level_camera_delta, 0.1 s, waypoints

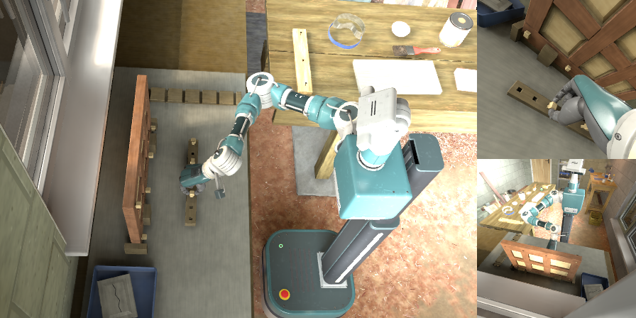R -6 1542 748, 1 100 0, -100 1 -1, 6, tips 15 30 124, 16 60 126, 6 44 74, -10 40 66, -21 39 60. Base. Camera 1615, 8 86 50, 100 -10 0

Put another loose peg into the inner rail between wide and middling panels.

R500500500500500501494t502521492i504478491m500500497r500500497l501500497 B500500500
